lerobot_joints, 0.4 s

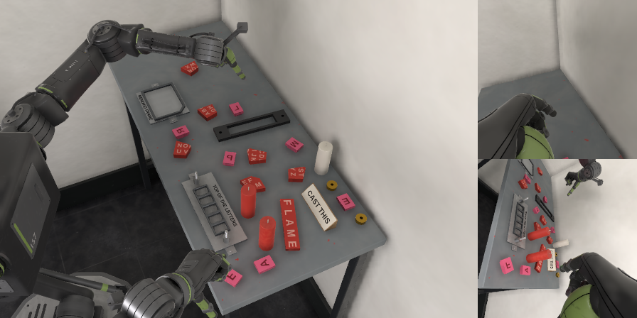R joints 99 60 -77 107 104 -56 -41, 510 -172 217, 50 5 -87, 14 98 14, 72, tips 15 -12 123, 16 105 124, 6 44 75, -10 40 66, -21 39 60. L joints 112 60 -102 84 52 -104 138, 541 529 195, 47 21 -86, 40 -92 -1, 59, tips 15 4 124, 16 -97 125, 6 -44 75, -10 -40 66, -21 -39 59. Torso joints 293. Base. Camera 551 -611 1116, 0 65 -76, 100 0 0
{"right_j1.pos": 99.1, "right_j2.pos": 59.8, "right_j3.pos": -77.0, "right_j4.pos": 106.5, "right_j5.pos": 104.0, "right_j6.pos": -56.0, "right_j7.pos": -41.4, "right_grip.pos": 75, "right_thumb_x.pos": 15.1, "right_thumb_y.pos": -12.3, "right_thumb_z.pos": 123.0, "right_index_x.pos": 15.5, "right_index_y.pos": 105.5, "right_index_z.pos": 123.8, "right_middle_x.pos": 5.9, "right_middle_y.pos": 43.9, "right_middle_z.pos": 74.7, "right_ring_x.pos": -9.9, "right_ring_y.pos": 40.2, "right_ring_z.pos": 66.5, "right_little_x.pos": -21.1, "right_little_y.pos": 39.2, "right_little_z.pos": 60.1, "left_j1.pos": 111.9, "left_j2.pos": 60.2, "left_j3.pos": -102.4, "left_j4.pos": 84.3, "left_j5.pos": 52.3, "left_j6.pos": -104.4, "left_j7.pos": 137.9, "left_grip.pos": 62, "left_thumb_x.pos": 15.3, "left_thumb_y.pos": 4.0, "left_thumb_z.pos": 124.4, "left_index_x.pos": 15.5, "left_index_y.pos": -96.9, "left_index_z.pos": 125.1, "left_middle_x.pos": 5.9, "left_middle_y.pos": -43.8, "left_middle_z.pos": 74.6, "left_ring_x.pos": -10.0, "left_ring_y.pos": -40.1, "left_ring_z.pos": 66.5, "left_little_x.pos": -21.0, "left_little_y.pos": -38.7, "left_little_z.pos": 59.4, "t1.pos": 292.7, "forward.pos": 0.0, "left.pos": 0.0, "turn_left.pos": 0.0}

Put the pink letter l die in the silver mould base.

{"right_j1.pos": 99.1, "right_j2.pos": 59.8, "right_j3.pos": -77.0, "right_j4.pos": 106.5, "right_j5.pos": 104.0, "right_j6.pos": -56.0, "right_j7.pos": -41.4, "right_grip.pos": 75, "right_thumb_x.pos": 14.9, "right_thumb_y.pos": -12.0, "right_thumb_z.pos": 123.1, "right_index_x.pos": 15.7, "right_index_y.pos": 105.6, "right_index_z.pos": 124.2, "right_middle_x.pos": 5.9, "right_middle_y.pos": 43.9, "right_middle_z.pos": 74.6, "right_ring_x.pos": -10.0, "right_ring_y.pos": 40.4, "right_ring_z.pos": 66.4, "right_little_x.pos": -21.4, "right_little_y.pos": 39.3, "right_little_z.pos": 60.3, "left_j1.pos": 102.5, "left_j2.pos": 61.9, "left_j3.pos": -102.9, "left_j4.pos": 87.4, "left_j5.pos": 49.9, "left_j6.pos": -99.3, "left_j7.pos": 145.9, "left_grip.pos": 42, "left_thumb_x.pos": 15.3, "left_thumb_y.pos": -9.2, "left_thumb_z.pos": 124.3, "left_index_x.pos": 15.5, "left_index_y.pos": -83.2, "left_index_z.pos": 125.2, "left_middle_x.pos": 5.9, "left_middle_y.pos": -43.8, "left_middle_z.pos": 74.5, "left_ring_x.pos": -10.0, "left_ring_y.pos": -40.2, "left_ring_z.pos": 66.2, "left_little_x.pos": -21.5, "left_little_y.pos": -38.4, "left_little_z.pos": 59.9, "t1.pos": 292.7, "forward.pos": 0.0, "left.pos": 0.0, "turn_left.pos": 0.0}
